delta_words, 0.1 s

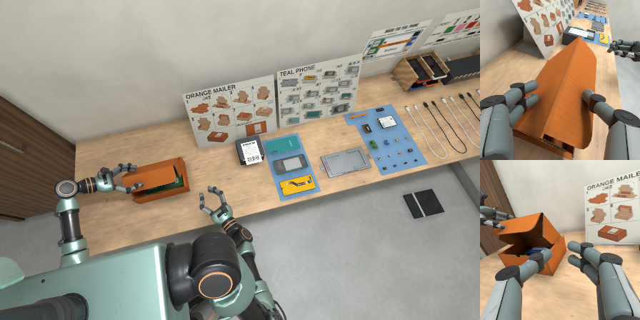R -167 952 259, -61 6 79, 79 17 59, 23, tips 0 -21 146, 12 19 147, -12 19 147. L -460 911 321, 74 55 39, 51 -8 -86, 67, tips 0 43 146, 12 -41 147, -12 -41 147. Base. Camera 1094, -3 92 39, 100 3 0

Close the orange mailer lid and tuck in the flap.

R right 0 close 1t500500500i500500500m500500501 L right 4 down 18 near 4 tipaway 6 cw 4 tipleft 3 close 1t500499499m500500500 B500500500
